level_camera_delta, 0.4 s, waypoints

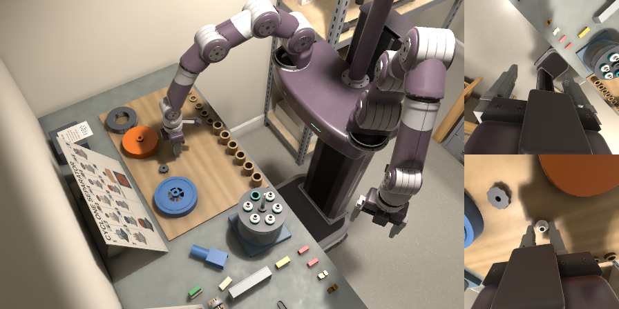R -194 1269 904, -1 100 0, -37 0 93, 30. L 384 992 465, 0 100 -1, -90 0 44, 94. Base. Camera 1313, 1 82 57, 100 -1 0

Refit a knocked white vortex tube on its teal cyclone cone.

R500511500500500500500 L499500500 B500500500
